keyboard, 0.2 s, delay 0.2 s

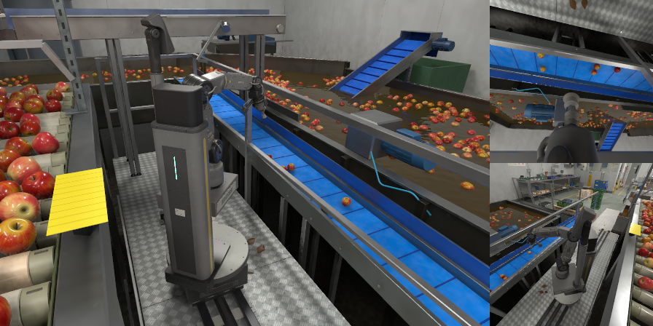R 103 497 1552, 32 92 23, -75 10 66, 40. Base. Camera 1395, 0 44 90, 100 0 0

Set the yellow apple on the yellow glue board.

> d10 f11 s1 e2
